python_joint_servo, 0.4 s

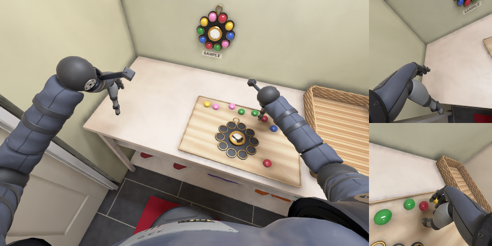R joints 19 38 -21 89 5 -92 85, 522 -447 853, -1 0 -100, 31 -95 0, 31, tips 15 15 125, 15 79 126, 6 44 74, -10 40 66, -21 39 60. L joints 43 34 -38 118 31 -98 46, 535 169 1047, 0 0 -100, -100 0 0, 96, tips 15 12 123, 21 -106 124, 4 -106 125, -13 -107 122, -28 -104 102. Torso joints 781. Camera 120 -9 1480, 55 -7 -83, -13 -99 0
right.servo_j([0.335, 0.672, -0.373, 1.549, 0.090, -1.609, 1.488])
right.gripper.move(0.031)
right.move_thumb(0.015, 0.015, 0.125)
right.move_index(0.015, 0.079, 0.126)
right.move_middle(0.006, 0.044, 0.074)
right.move_ring(-0.010, 0.040, 0.066)
right.move_little(-0.021, 0.039, 0.060)
left.servo_j([0.746, 0.600, -0.669, 2.054, 0.532, -1.714, 0.809])
left.gripper.move(0.096)
left.move_thumb(0.015, 0.012, 0.123)
left.move_index(0.021, -0.106, 0.124)
left.move_middle(0.004, -0.106, 0.125)
left.move_ring(-0.013, -0.107, 0.122)
left.move_little(-0.028, -0.104, 0.102)
torso.move(0.781)

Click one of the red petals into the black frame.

right.servo_j([0.352, 0.672, -0.369, 1.483, 0.090, -1.553, 1.470])
right.move_thumb(0.015, 0.016, 0.125)
right.move_middle(0.005, 0.044, 0.074)
right.move_ring(-0.011, 0.040, 0.066)
right.move_little(-0.021, 0.039, 0.059)
